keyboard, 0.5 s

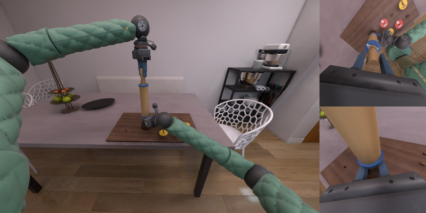R -94 415 604, -56 45 69, 78 0 63, 28. L -93 112 605, -1 100 0, 53 1 -85, 39. Camera 490, 0 46 89, 100 0 0

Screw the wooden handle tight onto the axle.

R> x19 L> i1 q60
